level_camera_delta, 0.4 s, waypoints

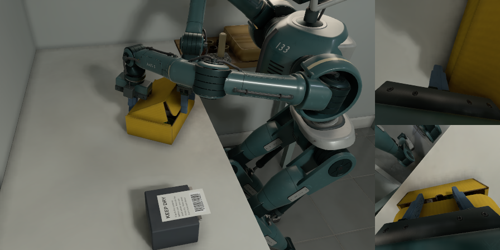R 22 629 902, -2 100 2, -32 1 -95, 70. L -167 680 932, -13 99 5, 94 13 -32, 0. Base. Camera 718, 2 62 78, 100 -3 0

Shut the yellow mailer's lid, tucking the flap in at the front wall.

R492502502502500507499 L500502500500500501500 B500500500
